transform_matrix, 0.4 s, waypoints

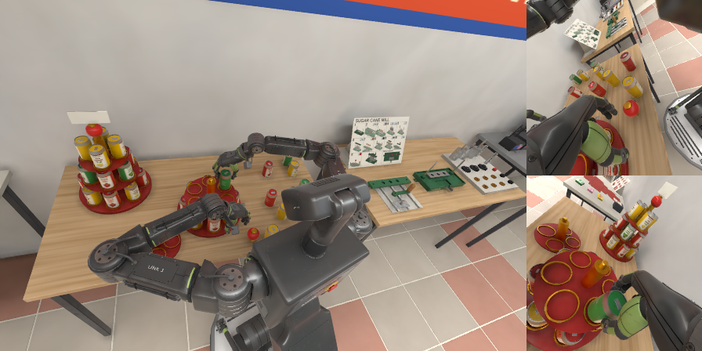R 522 5 183, 0 0 -100, 57 82 0, 46, tips 16 16 124, 24 77 125, 6 76 125, -10 42 58, -22 41 53. L 300 58 137, -1 1 -100, -17 99 1, 63, tips 15 -8 124, 24 -86 125, 6 -86 125, -10 -40 66, -22 -39 60. Base. Camera -124 352 972, 53 -46 -71, -50 -85 17
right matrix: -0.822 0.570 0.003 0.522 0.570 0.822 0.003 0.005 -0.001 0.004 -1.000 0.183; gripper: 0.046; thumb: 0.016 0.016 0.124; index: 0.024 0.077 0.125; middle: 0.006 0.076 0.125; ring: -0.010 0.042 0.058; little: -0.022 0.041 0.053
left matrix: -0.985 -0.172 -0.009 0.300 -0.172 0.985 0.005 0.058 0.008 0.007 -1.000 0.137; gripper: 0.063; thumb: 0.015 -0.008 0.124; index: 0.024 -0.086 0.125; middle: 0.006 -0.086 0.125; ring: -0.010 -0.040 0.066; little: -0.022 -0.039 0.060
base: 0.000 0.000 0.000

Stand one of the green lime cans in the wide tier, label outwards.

right matrix: -0.822 0.570 0.002 0.521 0.570 0.822 0.003 0.006 0.000 0.004 -1.000 0.181; gripper: 0.032; thumb: 0.016 0.022 0.123; index: 0.024 0.073 0.125; middle: 0.006 0.073 0.124; ring: -0.011 0.042 0.057; little: -0.021 0.041 0.053
left matrix: -0.983 -0.185 -0.009 0.300 -0.185 0.983 0.005 0.058 0.007 0.007 -1.000 0.137; index: 0.023 -0.087 0.125; middle: 0.006 -0.087 0.125; little: -0.021 -0.039 0.060
